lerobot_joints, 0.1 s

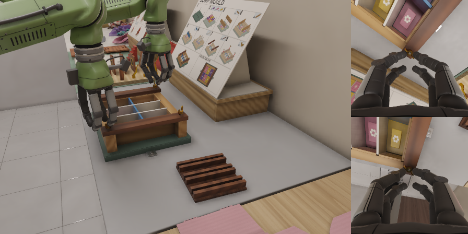R joints -15 -42 79 63 136 125 -135, 397 -115 107, 0 0 -100, 27 -96 0, 13, tips 18 -14 147, 18 14 147, -18 14 146, -18 -14 146. L joints -8 36 5 59 136 125 90, 622 121 108, 0 -1 -100, -58 81 -1, 13, tips 18 14 147, 18 -14 147, -18 -14 147, -18 14 147. Torso joints 790. Base. Camera 351 -714 407, 33 83 -45, 93 -37 -1
{"right_j1.pos": -14.8, "right_j2.pos": -41.8, "right_j3.pos": 79.0, "right_j4.pos": 63.3, "right_j5.pos": 136.1, "right_j6.pos": 124.8, "right_j7.pos": -134.9, "right_grip.pos": 10, "right_thumb_x.pos": 18.3, "right_thumb_y.pos": -14.3, "right_thumb_z.pos": 146.5, "right_index_x.pos": 18.4, "right_index_y.pos": 14.3, "right_index_z.pos": 146.5, "right_middle_x.pos": -18.4, "right_middle_y.pos": 14.0, "right_middle_z.pos": 146.3, "right_ring_x.pos": -18.4, "right_ring_y.pos": -13.9, "right_ring_z.pos": 146.5, "left_j1.pos": -7.9, "left_j2.pos": 36.2, "left_j3.pos": 5.2, "left_j4.pos": 59.4, "left_j5.pos": 136.3, "left_j6.pos": 125.2, "left_j7.pos": 89.7, "left_grip.pos": 10, "left_thumb_x.pos": 18.0, "left_thumb_y.pos": 14.4, "left_thumb_z.pos": 146.5, "left_index_x.pos": 18.4, "left_index_y.pos": -14.2, "left_index_z.pos": 146.9, "left_middle_x.pos": -18.4, "left_middle_y.pos": -14.3, "left_middle_z.pos": 146.6, "left_ring_x.pos": -18.4, "left_ring_y.pos": 14.5, "left_ring_z.pos": 146.8, "t1.pos": 789.9, "forward.pos": 0.0, "left.pos": 0.0, "turn_left.pos": 0.0}

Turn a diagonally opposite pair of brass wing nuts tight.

{"right_j1.pos": -16.4, "right_j2.pos": -39.0, "right_j3.pos": 74.8, "right_j4.pos": 65.5, "right_j5.pos": 135.1, "right_j6.pos": 126.4, "right_j7.pos": -104.2, "right_grip.pos": 10, "right_thumb_x.pos": 17.9, "right_thumb_y.pos": -14.3, "right_thumb_z.pos": 146.5, "right_index_x.pos": 18.4, "right_index_y.pos": 14.3, "right_index_z.pos": 146.5, "right_middle_x.pos": -18.4, "right_middle_y.pos": 14.4, "right_middle_z.pos": 146.2, "right_ring_x.pos": -18.4, "right_ring_y.pos": -14.9, "right_ring_z.pos": 146.4, "left_j1.pos": -8.9, "left_j2.pos": 36.6, "left_j3.pos": 6.0, "left_j4.pos": 56.5, "left_j5.pos": 137.9, "left_j6.pos": 122.2, "left_j7.pos": 62.5, "left_grip.pos": 9, "left_thumb_x.pos": 18.1, "left_thumb_y.pos": 13.5, "left_thumb_z.pos": 145.7, "left_index_x.pos": 18.4, "left_index_y.pos": -14.1, "left_index_z.pos": 146.9, "left_middle_x.pos": -18.4, "left_middle_y.pos": -14.6, "left_middle_z.pos": 146.7, "left_ring_x.pos": -18.4, "left_ring_y.pos": 14.2, "left_ring_z.pos": 147.0, "t1.pos": 788.7, "forward.pos": -0.1, "left.pos": 0.0, "turn_left.pos": 0.0}
